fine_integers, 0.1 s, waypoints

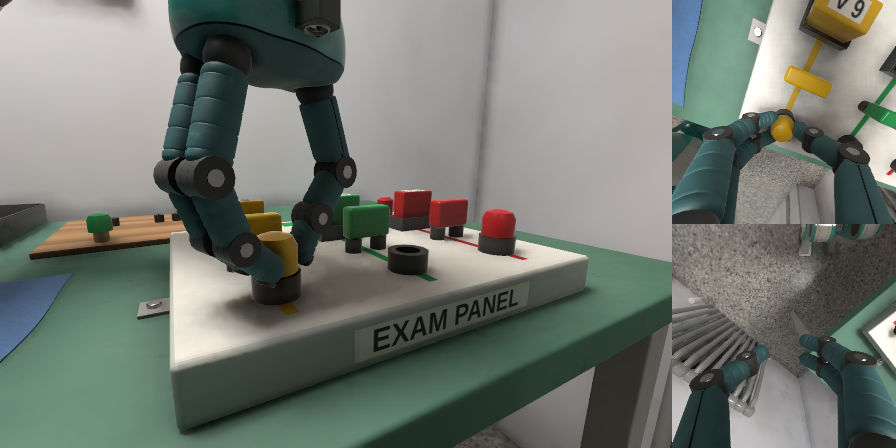R 428 -305 161, 0 2 -100, 1 100 2, 34, tips 0 -26 145, 12 25 146, -12 25 147. L 334 96 59, -2 -1 -100, 88 -48 -2, 14, tips 0 17 144, 12 -14 145, -12 -14 146. Base. Head 14 12. Camera 178 23 106, 95 24 -20, 25 -97 0
42823,-30470,16119,-194,-31366,-306,3399,0,-2607,14538,1151,2486,14637,-1152,2519,14654,33407,9647,5877,-26956,-15981,372,1372,0,1659,14395,1151,-1443,14543,-1152,-1403,14624,0,0,0,2489,2024

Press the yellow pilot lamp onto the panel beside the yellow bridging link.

42940,-30415,16112,-195,-31358,-305,3405,0,-2590,14504,1151,2476,14643,-1151,2540,14648,33317,9722,4735,-26943,-15967,351,82,0,-1093,12899,1151,773,13512,-1152,932,13545,1,-2,1,2466,2021
